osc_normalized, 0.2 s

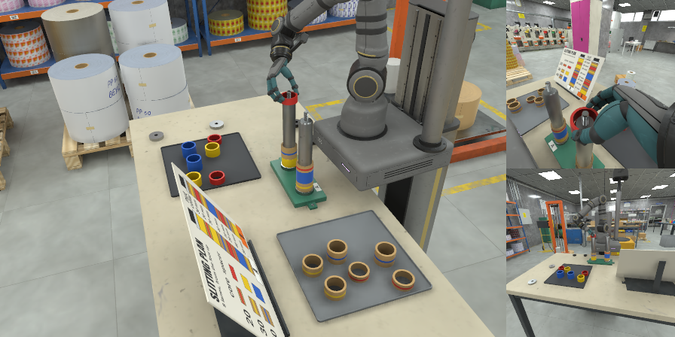R 266 -82 1051, -20 63 -75, 95 30 0, 43, tips 14 9 105, 17 64 105, 4 65 105. Base. Camera 740 984 1646, -25 -77 -59, -93 35 -5

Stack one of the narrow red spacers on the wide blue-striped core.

[0.002, 0.001, -0.227, 0.000, 0.000, 0.000, 0.30, 0.000, 0.000, 0.000, 0.000, 0.000, 0.000, 0.000, 0.000, 0.000, 0.000, 0.000, 0.000]
